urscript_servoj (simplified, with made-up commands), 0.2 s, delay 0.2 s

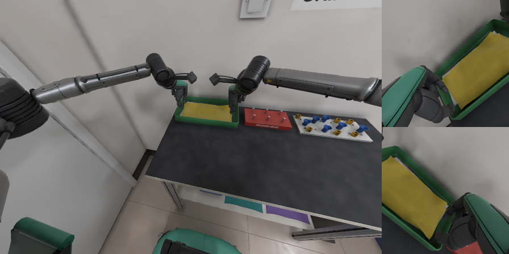R joints 105 25 -98 86 -117 63 -120, 632 -25 92, -2 -1 -100, 99 15 -2, 15, tips 15 26 125, 15 68 125, 7 44 74, -10 40 66, -22 39 60. L joints 100 52 -91 97 64 -61 46, 621 191 96, -2 0 -100, -99 12 2, 12, tips 15 -27 124, 15 -66 126, 6 -43 74, -10 -40 66, -21 -39 60. Torso joints 181. Base. Head 14 35. Camera 173 22 444, 65 20 -73, 24 -97 -5
right: servoj([1.8397, 0.4447, -1.7185, 1.4954, -2.0463, 1.0974, -2.0880])
right: rq_move(215)
right: set_thumb([0.015, 0.026, 0.125])
right: set_index([0.015, 0.068, 0.125])
right: set_middle([0.007, 0.044, 0.074])
right: set_ring([-0.010, 0.040, 0.066])
right: set_little([-0.022, 0.039, 0.060])
left: servoj([1.7485, 0.8997, -1.5877, 1.6961, 1.1162, -1.0628, 0.7950])
left: rq_move(222)
left: set_thumb([0.015, -0.027, 0.124])
left: set_index([0.015, -0.066, 0.126])
left: set_middle([0.006, -0.043, 0.074])
left: set_ring([-0.010, -0.040, 0.066])
left: set_little([-0.021, -0.039, 0.060])
set_torso([0.181])
set_base([0.000, 0.000, 0.0000])
set_head([0.2481, 0.6192])

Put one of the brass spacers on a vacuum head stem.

right: servoj([1.8696, 0.5031, -1.7106, 1.5738, -2.0587, 1.1324, -2.0413])
right: set_thumb([0.015, 0.025, 0.125])
right: set_little([-0.021, 0.039, 0.060])
left: servoj([1.7691, 0.9980, -1.5629, 1.8401, 1.1084, -1.1064, 0.8281])
left: set_thumb([0.015, -0.028, 0.124])
left: set_index([0.015, -0.067, 0.125])
left: set_ring([-0.010, -0.040, 0.065])
set_base([0.000, 0.000, -0.0003])
